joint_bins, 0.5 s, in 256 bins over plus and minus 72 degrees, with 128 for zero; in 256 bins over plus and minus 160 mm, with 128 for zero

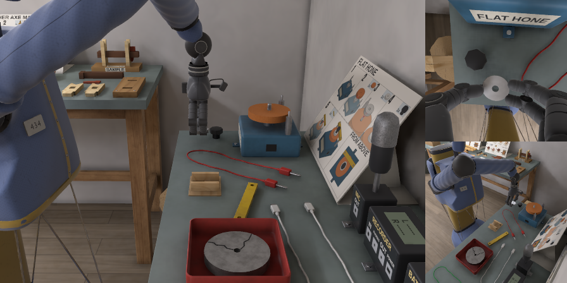R joints 126 2 -103 112 -65 28 -76, 543 202 41, 0 0 -100, 14 -99 0, 41, tips 0 -34 160, 15 30 160, -15 28 159. Torso joints 466. Base. Camera 774 -1031 538, -14 91 -39, 99 15 0

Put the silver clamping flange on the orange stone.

135 127 123 105 122 143 104 43 128 128 128 128 128 128 128 128 128 128 128 128 128
